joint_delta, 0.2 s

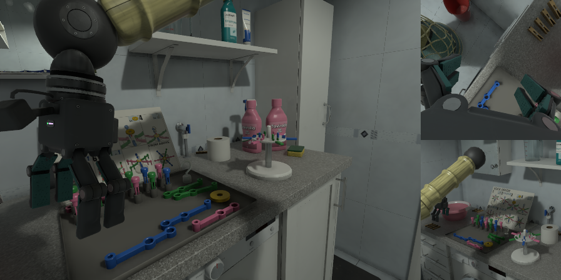R joints 117 9 60 104 118 50 -26, 629 192 164, -3 20 -98, 97 26 2, 112. Torso joints 752. Base. Camera 326 224 307, 71 -67 -22, -69 -72 -5

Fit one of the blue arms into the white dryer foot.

R500532446495496455543500 B500500500
